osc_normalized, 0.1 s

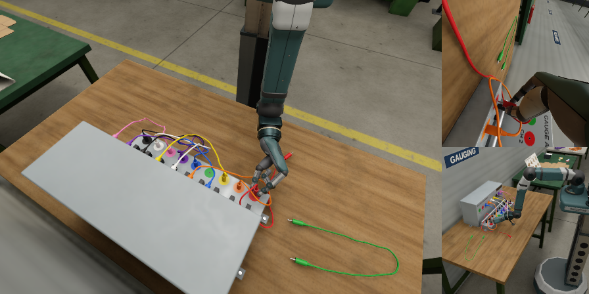R 689 147 904, 82 -34 -45, 45 87 17, 2, tips 16 35 124, 16 58 127, 6 45 63. Camera 929 135 1447, -51 -20 -83, -35 94 -1

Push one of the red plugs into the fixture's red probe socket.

[0.002, 0.000, -0.003, -0.006, -0.028, 0.000, 1.00, -0.002, -0.014, 0.007, -0.003, 0.014, 0.007, 0.000, 0.000, 0.000]
